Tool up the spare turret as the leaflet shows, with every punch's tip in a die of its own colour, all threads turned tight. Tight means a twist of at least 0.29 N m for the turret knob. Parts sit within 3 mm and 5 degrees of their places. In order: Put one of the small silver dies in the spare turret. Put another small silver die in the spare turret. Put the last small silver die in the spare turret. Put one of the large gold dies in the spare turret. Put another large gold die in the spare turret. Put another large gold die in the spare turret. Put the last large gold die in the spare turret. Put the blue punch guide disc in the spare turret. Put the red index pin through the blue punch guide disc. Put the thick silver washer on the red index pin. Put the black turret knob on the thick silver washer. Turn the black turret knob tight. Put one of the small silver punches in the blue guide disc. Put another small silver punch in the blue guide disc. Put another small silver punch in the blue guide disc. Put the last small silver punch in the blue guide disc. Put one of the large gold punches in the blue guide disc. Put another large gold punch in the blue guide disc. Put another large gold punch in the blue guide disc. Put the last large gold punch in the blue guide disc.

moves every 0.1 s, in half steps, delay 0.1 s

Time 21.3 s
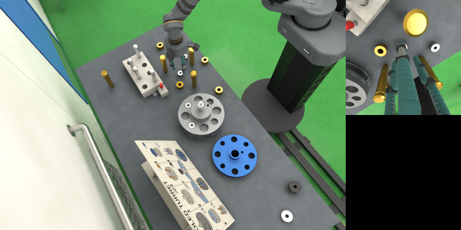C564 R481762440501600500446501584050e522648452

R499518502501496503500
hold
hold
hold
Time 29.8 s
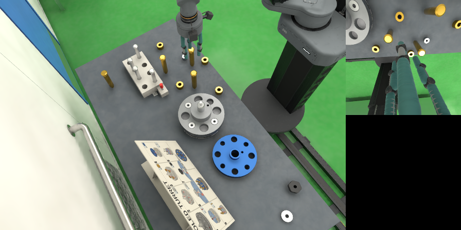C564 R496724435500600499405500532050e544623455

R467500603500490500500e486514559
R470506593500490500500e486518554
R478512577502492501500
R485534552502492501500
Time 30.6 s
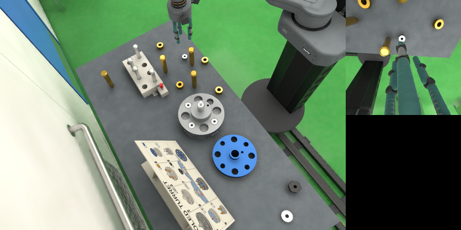C564 R486735465501600500402501519050e535633471

R500600500501490503500
R501588498499492502500
R500572500499494502500
R500548500499496502500
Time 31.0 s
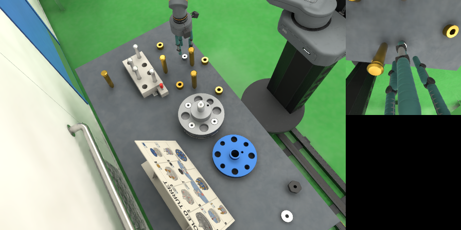C564 R486758466501600500401501512050e527644471

R500522500
hold
hold
R501512498
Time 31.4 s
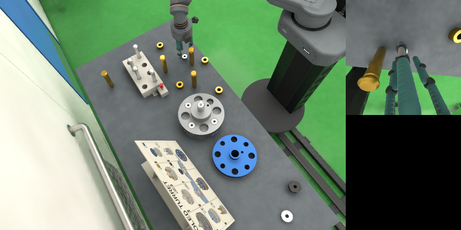C564 R486766467500600500400500510050e524648471

R499526496500500500491
R499530496
R499526497
R500514500
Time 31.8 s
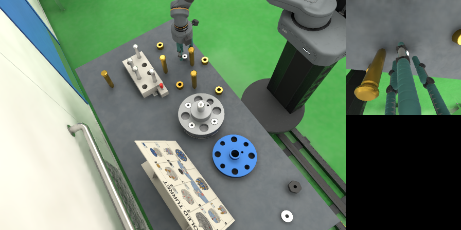C564 R486770466500600500400500510047e523651470

hold
hold
R500500500500498500479
hold
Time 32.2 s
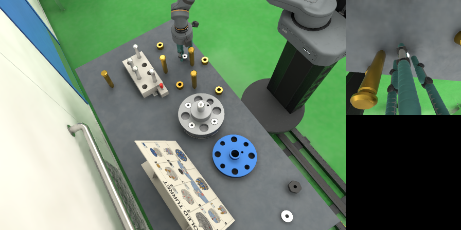C564 R486772466500600500400500510041e522652470

hold
hold
hold
hold
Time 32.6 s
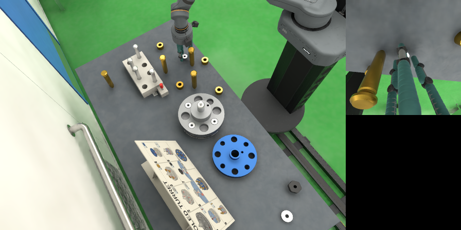C564 R486772466500600500400500509040e522652470

hold
hold
hold
hold
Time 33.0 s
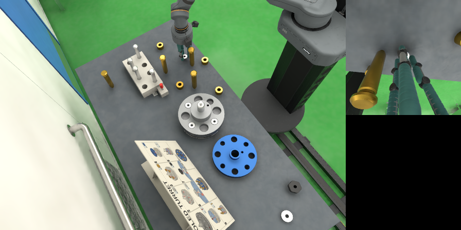C564 R486772466500600500400500509030e522652470

hold
hold
R500472500500504500500
R500442500500510500500
R500418500500514500500
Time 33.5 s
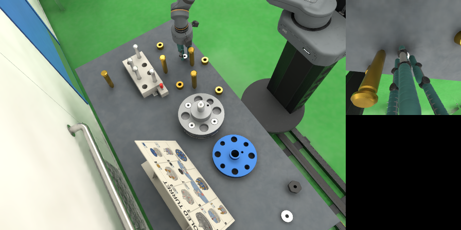C564 R486770466500600500401500510029e523651470

R501408498501518498500
R501398496501522498500e539446503
R501394496501524498500
R504390495500524500500
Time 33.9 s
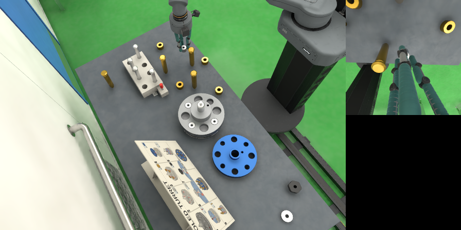C564 R486751465500600500403500523029e530638471

R503390491500524500500
R505392485501524498500
R506396481501524498500
R509410473501520498500
